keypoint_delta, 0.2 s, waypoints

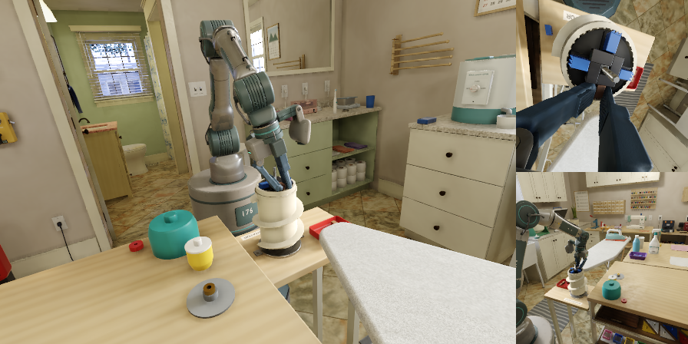R 48 267 626, 24 97 10, 89 -26 38, 12. Camera 481, -3 34 94, 100 9 0

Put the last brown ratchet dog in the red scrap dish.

R500497500504499501495502498
